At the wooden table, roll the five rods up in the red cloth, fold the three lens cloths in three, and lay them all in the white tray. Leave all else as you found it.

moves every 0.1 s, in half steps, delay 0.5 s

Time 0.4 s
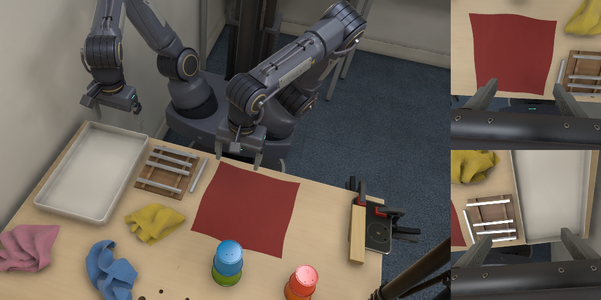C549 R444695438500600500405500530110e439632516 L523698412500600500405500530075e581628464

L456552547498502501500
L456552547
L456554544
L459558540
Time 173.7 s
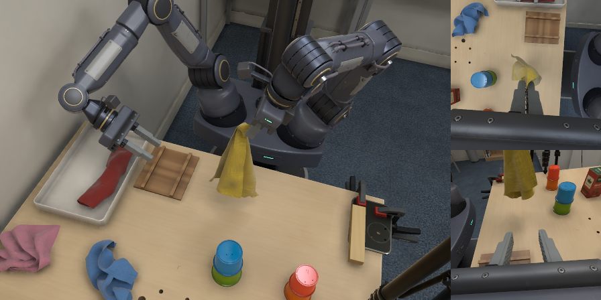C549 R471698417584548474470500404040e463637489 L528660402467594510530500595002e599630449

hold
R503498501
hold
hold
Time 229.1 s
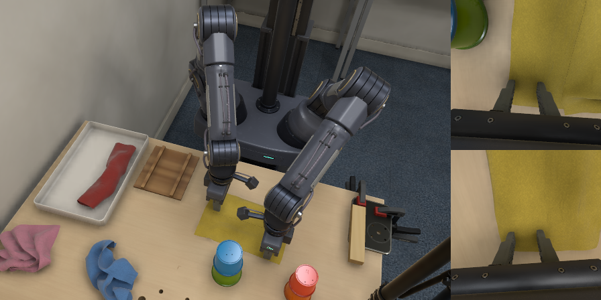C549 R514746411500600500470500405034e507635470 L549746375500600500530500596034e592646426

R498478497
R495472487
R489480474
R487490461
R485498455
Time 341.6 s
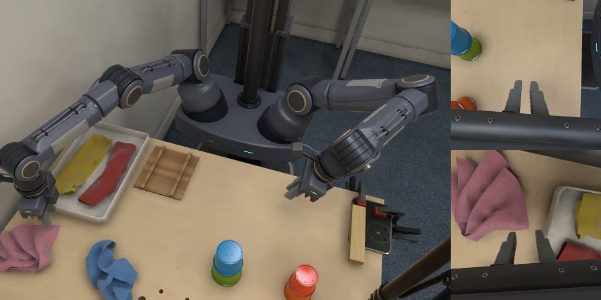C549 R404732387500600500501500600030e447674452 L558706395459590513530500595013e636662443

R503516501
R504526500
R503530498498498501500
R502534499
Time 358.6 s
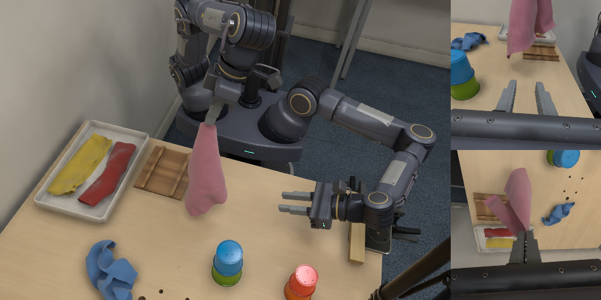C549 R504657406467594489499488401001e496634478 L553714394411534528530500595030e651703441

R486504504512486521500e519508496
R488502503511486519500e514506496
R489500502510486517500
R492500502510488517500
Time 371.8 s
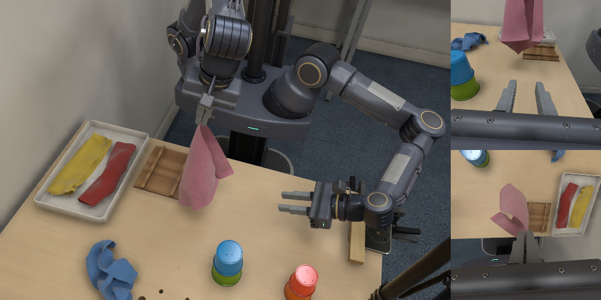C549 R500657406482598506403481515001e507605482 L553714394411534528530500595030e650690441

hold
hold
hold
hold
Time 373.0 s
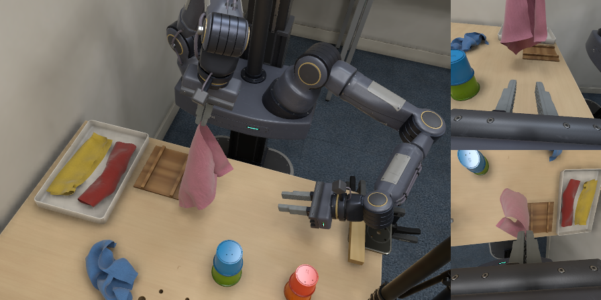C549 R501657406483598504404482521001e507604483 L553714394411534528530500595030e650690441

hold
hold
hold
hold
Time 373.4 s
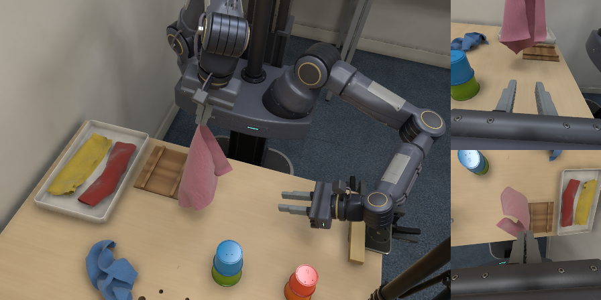C549 R501657406483598504404482521001e507604483 L553714394411534528530500595030e650690441

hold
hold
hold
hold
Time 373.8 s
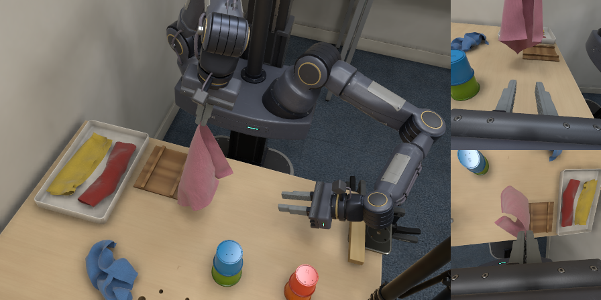C549 R501657406483598504404482521001e507604483 L553714394411534528530500595030e650690441

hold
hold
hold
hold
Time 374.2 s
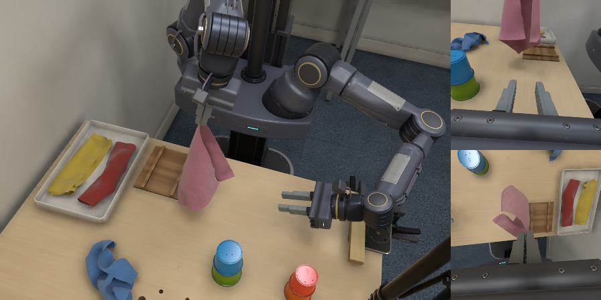C549 R501657406483598504404482521001e507604483 L553714394411534528530500595030e650690441

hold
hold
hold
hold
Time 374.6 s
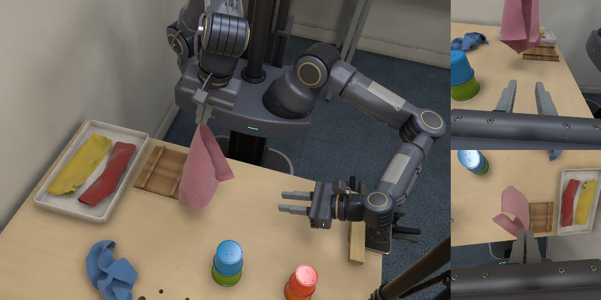C549 R501657406483598504404482521001e507604483 L553714394411534528530500595030e650690441

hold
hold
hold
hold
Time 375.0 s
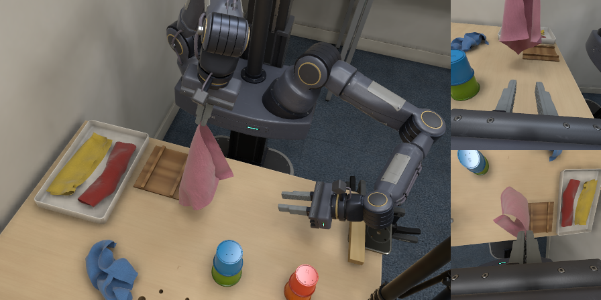C549 R501657406483598504404482521001e507604483 L553714394411534528530500595030e650690441

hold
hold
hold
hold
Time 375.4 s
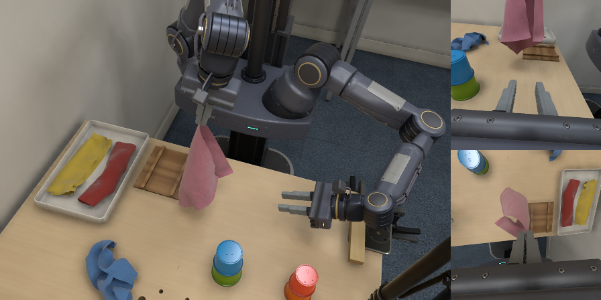C549 R501657406483598504404482521001e507604483 L553714394411534528530500595030e650690441

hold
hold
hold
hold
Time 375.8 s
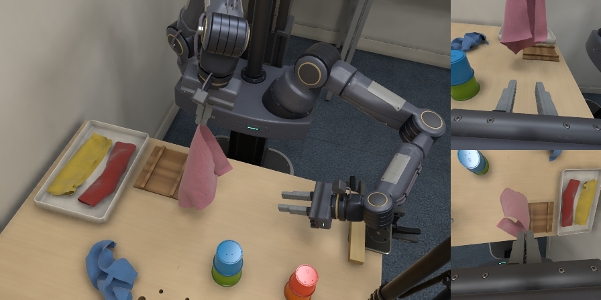C549 R501657406483598504404482521001e507604483 L553714394411534528530500595030e650690441

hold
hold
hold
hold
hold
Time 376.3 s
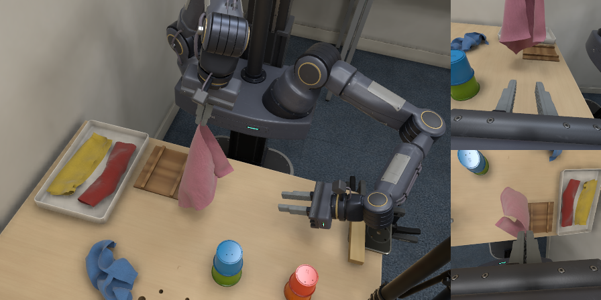C549 R501657406483598504404482521001e507604483 L553714394411534528530500595030e650690441

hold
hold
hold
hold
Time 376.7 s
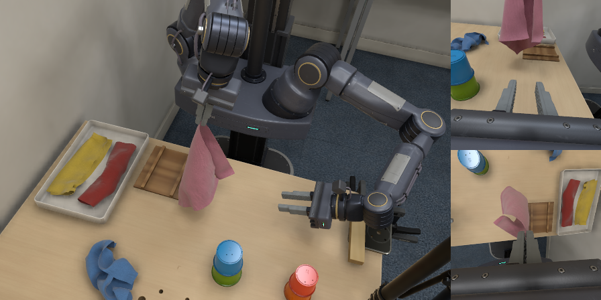C549 R501657406483598504404482521001e507604483 L553714394411534528530500595030e650690441

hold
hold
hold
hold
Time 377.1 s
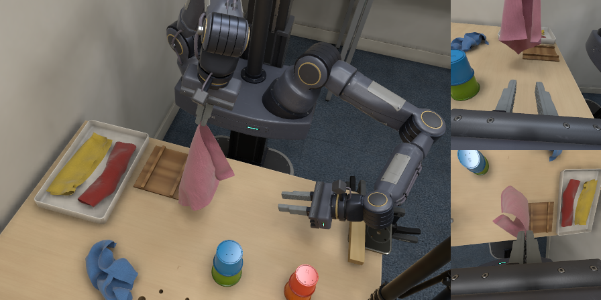C549 R501657406483598504404482521001e507604483 L553714394411534528530500595030e650690441

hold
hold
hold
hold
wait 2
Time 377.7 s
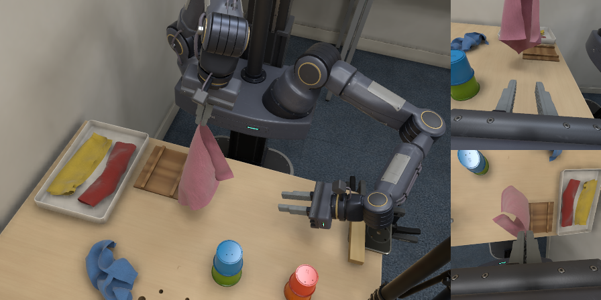C549 R501657406483598504404482521001e507604483 L553714394411534528530500595030e650690441

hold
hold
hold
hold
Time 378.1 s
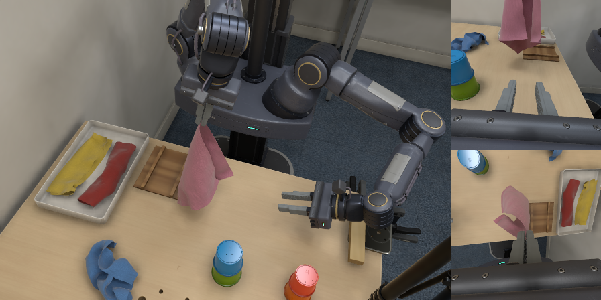C549 R501657406483598504404482521001e507604483 L553714394411534528530500595030e650690441

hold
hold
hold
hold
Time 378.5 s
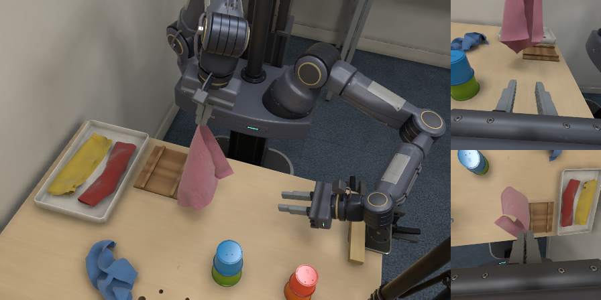C549 R501657406483598504404482521001e507604483 L553714394411534528530500595030e650690441

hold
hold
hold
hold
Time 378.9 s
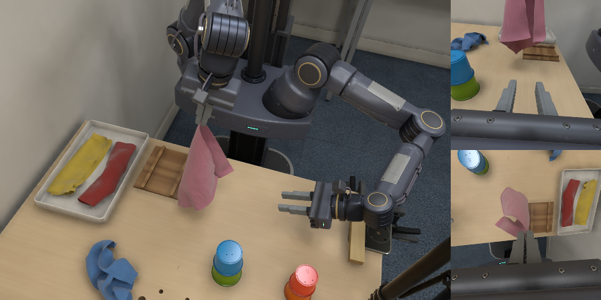C549 R501657406483598504404482521001e507604483 L553714394411534528530500595030e650690441

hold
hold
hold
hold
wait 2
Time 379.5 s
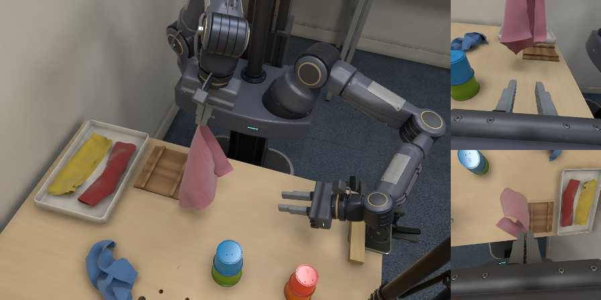C549 R501657406483598504404482521001e507604483 L553714394411534528530500595030e650690441

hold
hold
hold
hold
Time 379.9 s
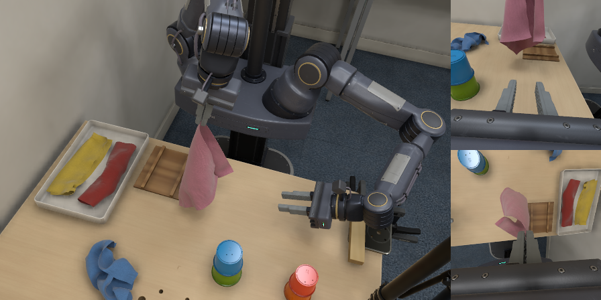C549 R501657406483598504404482521001e507604483 L553714394411534528530500595030e650690441

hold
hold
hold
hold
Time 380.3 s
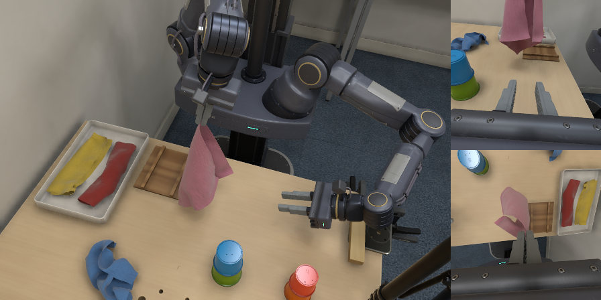C549 R501657406483598504404482521001e507604483 L553714394411534528530500595030e650690441

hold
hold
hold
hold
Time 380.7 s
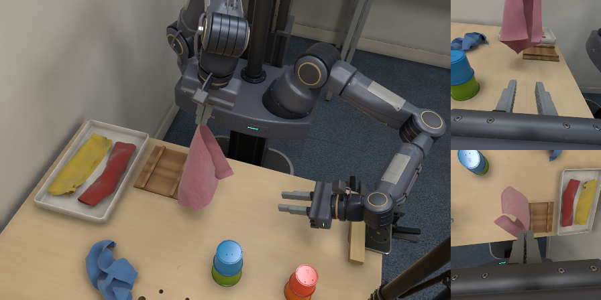C549 R501657406483598504404482521001e507604483 L553714394411534528530500595030e650690441

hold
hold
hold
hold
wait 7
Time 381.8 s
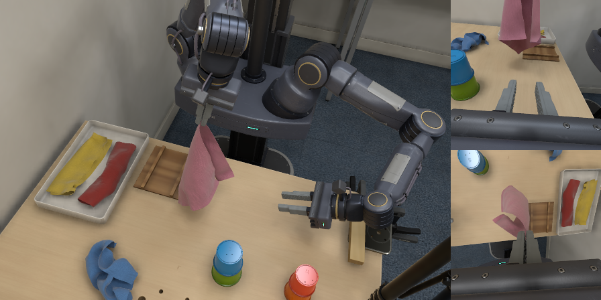C549 R501657406483598504404482521001e507604483 L553714394411534528530500595030e650690441

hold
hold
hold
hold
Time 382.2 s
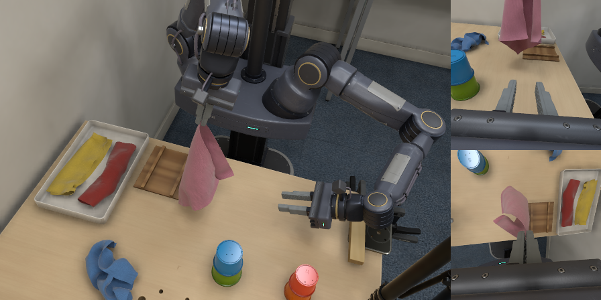C549 R501657406483598504404482521001e507604483 L553714394411534528530500595030e650690441

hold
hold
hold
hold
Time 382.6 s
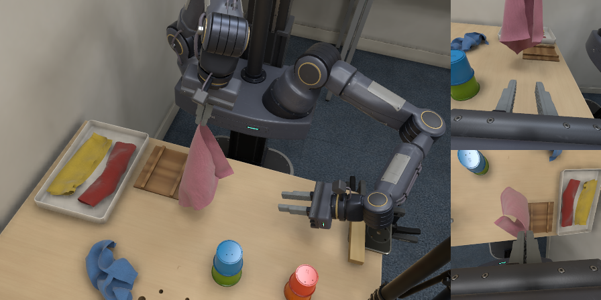C549 R501657406483598504404482521001e507604483 L553714394411534528530500595030e650690441

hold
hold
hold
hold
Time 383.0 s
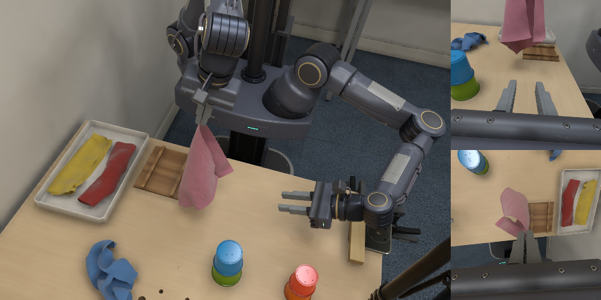C549 R501657406483598504404482521001e507604483 L553714394411534528530500595030e650690441

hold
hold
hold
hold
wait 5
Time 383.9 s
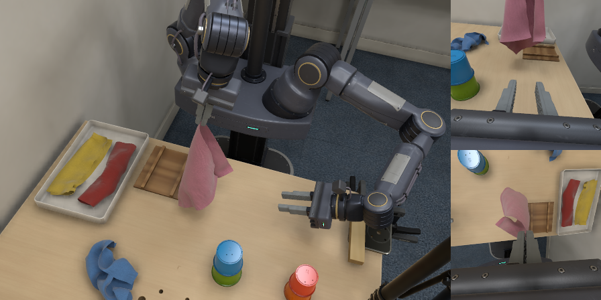C549 R501657406483598504404482521001e507604483 L553714394411534528530500595030e650690441

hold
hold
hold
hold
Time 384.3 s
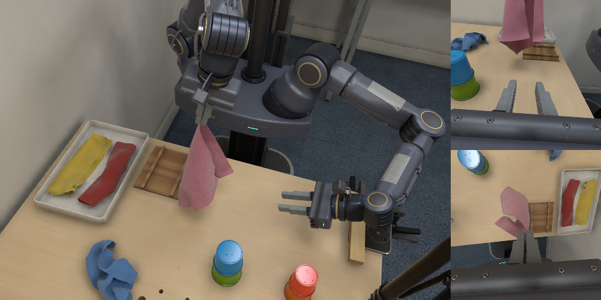C549 R501657406483598504404482521001e507604483 L553714394411534528530500595030e650690441

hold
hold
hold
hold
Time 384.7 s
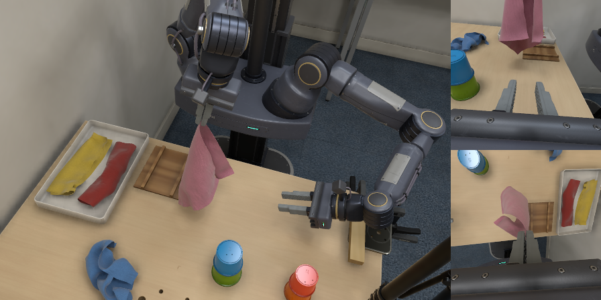C549 R501657406483598504404482521001e507604483 L553714394411534528530500595030e650690441

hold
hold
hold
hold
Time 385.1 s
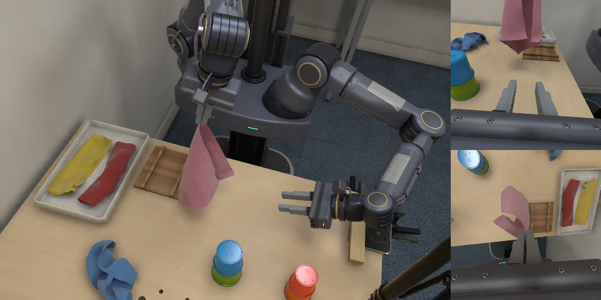C549 R501657406483598504404482521001e507604483 L553714394411534528530500595030e650690441

L495494507499496503506
L488490514500492504500
L477486525501488506500
L468480533501486506500
L462476541501484506500
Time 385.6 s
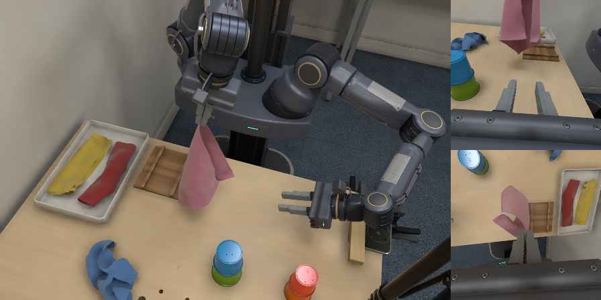C549 R501657406483598504404482521001e507604483 L553714394411534528530500595030e650690441

L457472546501484506500
L454472548500486507500
L452474544500486507500
L450482537502486508500
